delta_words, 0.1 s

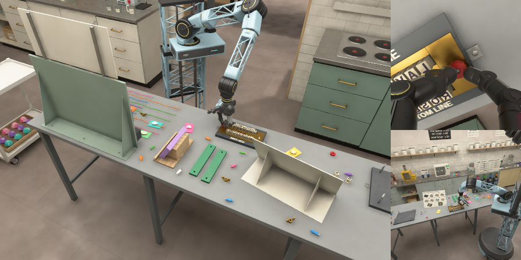R 165 1141 1337, -1 100 2, -51 -2 86, 8, tips 0 -11 171, 30 126 155, 0 21 176, -30 126 156. Base. Camera 1192, -1 66 75, 100 1 0

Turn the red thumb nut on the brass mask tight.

R down 3 away 1 cw 22 close 8t500511494i500500500m500490497r500499501 B500500500
